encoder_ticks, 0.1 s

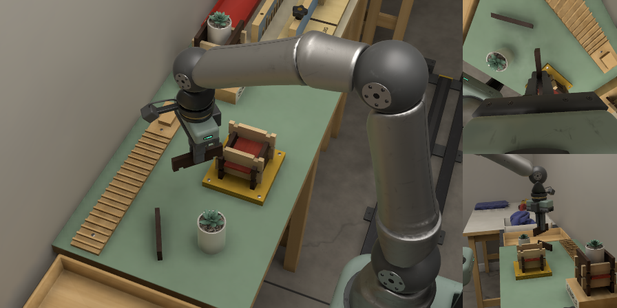R joints 14 11 3 110 -1 59 -57, 472 -86 147, 0 -1 -100, 72 -69 1, 8. Torso joints 457. Camera 113 688 1135, 23 -61 -76, -93 -37 2
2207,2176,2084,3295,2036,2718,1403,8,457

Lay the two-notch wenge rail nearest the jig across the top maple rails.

2222,2145,2092,3241,2038,2809,1297,0,457
